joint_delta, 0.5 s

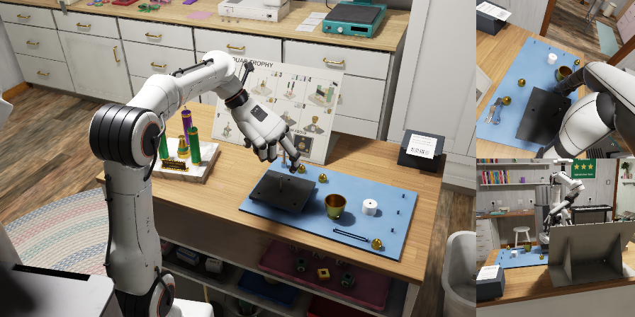R joints 8 6 99 -63 93 92, 554 -203 922, 22 -1 -98, -42 -90 -8, 136, tips 21 -14 176, 33 144 178, 9 147 178, -14 57 94, -30 56 85. Torso joints 308. Base. Camera -438 -347 1650, 78 19 -59, 20 -98 -5

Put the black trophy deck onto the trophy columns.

R531538538471442439500t500500500i500503499m500500500r500500499l500500500 B500500500
